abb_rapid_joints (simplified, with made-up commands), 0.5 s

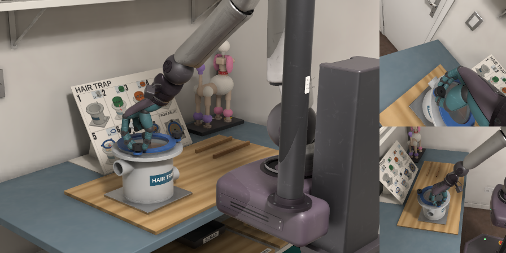R joints -32 9 -14 126 28 10 -31, 441 155 196, -1 -1 -100, 92 39 -1, 22, tips 14 28 124, 24 65 125, 6 64 125, -10 42 56, -22 42 51. Torso joints 729. Base. Camera -712 1014 685, 71 -64 -29, -67 -74 0
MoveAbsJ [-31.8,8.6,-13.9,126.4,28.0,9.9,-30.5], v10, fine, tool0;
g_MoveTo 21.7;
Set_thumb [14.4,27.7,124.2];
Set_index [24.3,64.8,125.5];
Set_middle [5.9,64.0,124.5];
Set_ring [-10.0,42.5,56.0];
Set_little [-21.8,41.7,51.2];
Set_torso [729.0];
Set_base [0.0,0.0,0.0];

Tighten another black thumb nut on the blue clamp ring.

MoveAbsJ [-78.4,14.8,-57.0,126.0,-5.8,12.0,28.7], v400, fine, tool0;
g_MoveTo 6.3;
Set_thumb [18.4,41.7,120.2];
Set_index [22.4,55.9,122.5];
Set_middle [5.9,60.0,122.5];
Set_ring [-10.0,43.5,56.0];
Set_little [-21.4,41.7,51.1];
